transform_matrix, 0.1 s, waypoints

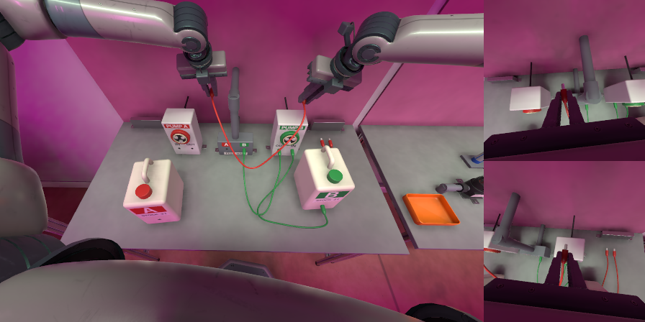R 680 -105 332, 39 28 -87, 16 -96 -24, 14. L 667 212 330, 44 6 -90, 22 -97 4, 14. Base. Camera 128 13 729, 56 10 -82, 17 -99 0
right matrix: 0.905 0.157 0.395 0.680 0.043 -0.958 0.282 -0.105 0.422 -0.239 -0.874 0.332; gripper: 0.014
left matrix: 0.873 0.220 0.435 0.667 0.216 -0.975 0.060 0.212 0.437 0.042 -0.898 0.330; gripper: 0.014
base: 0.000 0.000 0.000

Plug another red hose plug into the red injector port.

right matrix: 0.934 0.146 0.326 0.643 -0.005 -0.907 0.420 -0.025 0.358 -0.394 -0.847 0.262; gripper: 0.000
left matrix: 0.913 0.200 0.356 0.630 0.130 -0.969 0.211 0.233 0.387 -0.146 -0.910 0.251; gripper: 0.000
